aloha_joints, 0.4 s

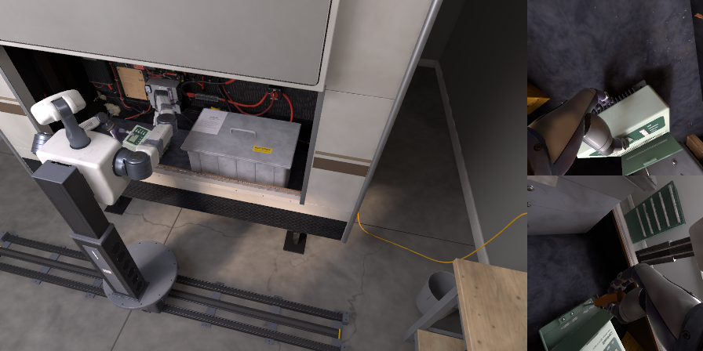R joints 81 -4 -87 33 -81 110 3, 586 -6 226, -1 32 -95, -85 -50 -16, 17, tips 13 30 124, 24 59 125, 6 64 125, -10 43 56, -22 42 51. L joints 40 38 -44 59 89 -70 95, 614 237 98, 13 -95 -29, -1 -29 96, 66, tips 15 -8 124, 21 -89 126, 4 -89 125, -12 -89 122, -27 -97 106. Torso joints 724. Base. Camera -727 -955 1536, 65 16 -74, 26 -97 2
[0.706, 0.662, -0.761, 1.038, 1.560, -1.222, 1.662, 0.68, 0.015, -0.008, 0.124, 0.021, -0.089, 0.126, 0.004, -0.089, 0.125, -0.012, -0.089, 0.122, -0.027, -0.097, 0.106, 1.406, -0.071, -1.526, 0.573, -1.406, 1.927, 0.046, 0.18, 0.013, 0.030, 0.124, 0.024, 0.059, 0.125, 0.006, 0.064, 0.125, -0.010, 0.043, 0.056, -0.022, 0.042, 0.051, 0.724, 0.000, 0.000, 0.000]

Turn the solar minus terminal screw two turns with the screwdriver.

[0.706, 0.668, -0.760, 1.053, 1.561, -1.223, 1.670, 0.53, 0.014, -0.047, 0.116, 0.021, -0.063, 0.123, 0.005, -0.075, 0.123, -0.012, -0.083, 0.122, -0.027, -0.087, 0.110, 1.331, 0.095, -1.410, 0.635, -1.064, 1.738, 0.791, 0.02, 0.018, 0.054, 0.115, 0.022, 0.051, 0.122, 0.005, 0.050, 0.119, -0.010, 0.044, 0.056, -0.021, 0.042, 0.051, 0.722, 0.000, 0.000, 0.000]
